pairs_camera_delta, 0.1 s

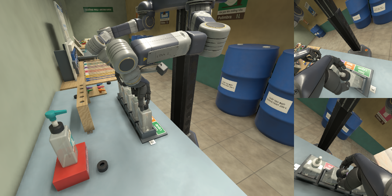R -121 -85 764, 5 89 46, 96 -17 21, 27, tips 15 26 124, 23 68 125, 6 68 125, -10 40 62, -21 40 56. L -12 25 544, 5 88 46, -24 46 -85, 40, tips 15 -19 124, 24 -74 125, 6 -74 125, -10 -42 59, -22 -41 54. Base. Camera 1222, -5 -88 -46

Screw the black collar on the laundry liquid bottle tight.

R: position x=+0 y=+0 z=+0 rotation rx=+0.7 ry=+11.3 rz=+5.9 grip=-15 thumb thumb_x=+2 thumb_y=+19 thumb_z=-5 index index_x=-1 index_y=-10 index_z=-2 middle middle_x=+0 middle_y=-10 middle_z=-3 ring ring_x=+0 ring_y=+0 ring_z=-3 little little_x=+0 little_y=+0 little_z=-1 | L: position x=+0 y=+1 z=+0 rotation rx=-0.5 ry=-11.0 rz=-5.8 grip=+1 thumb thumb_x=+0 thumb_y=+0 thumb_z=+0 index index_x=+0 index_y=+0 index_z=+0 middle middle_x=+0 middle_y=-1 middle_z=+0 ring ring_x=+0 ring_y=+0 ring_z=+3 little little_x=+0 little_y=+1 little_z=+4 | base forward=+0 left=+0 turn_left=+0.0
